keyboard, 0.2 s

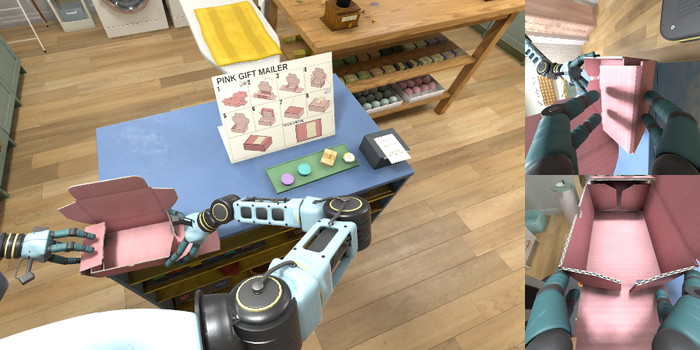R -242 800 299, -74 65 -17, -22 0 98, 112, tips 20 -63 133, 19 92 115, -19 70 129, -19 -56 131. L -455 744 264, 84 51 18, -50 86 -10, 60, tips 19 51 132, 19 -25 131, -19 -24 131, -19 52 132. Base. Camera 1627, 2 83 56, 100 -2 0

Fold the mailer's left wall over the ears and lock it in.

R> index 0 -2 2 ring 0 1 0 L> a1 f2 x12 thumb 0 -3 0 index 0 2 0 middle 0 2 0 ring 0 -2 -1
